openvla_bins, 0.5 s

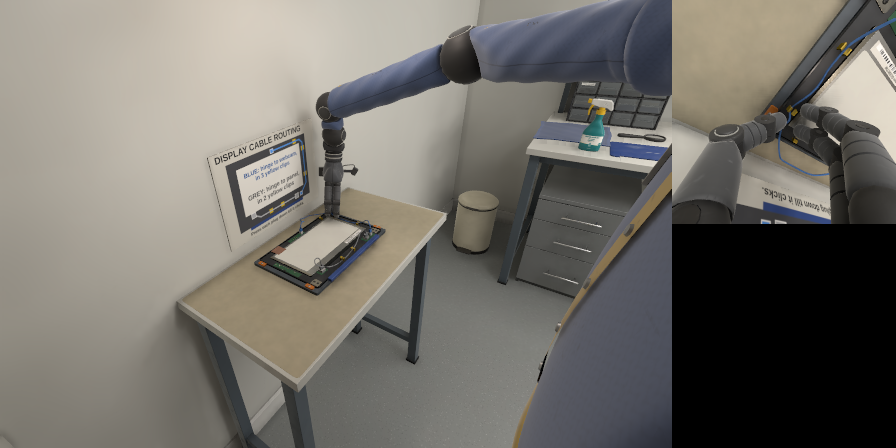R -12 -54 1250, -2 91 41, -3 41 -91, 13, tips 0 -8 175, 15 31 178, -15 24 178. Base. Camera 1468, -5 -85 -52

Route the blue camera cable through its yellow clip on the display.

131 119 128 128 128 128 23 128 130 127 128 128 128 128 128 128 128 128 128
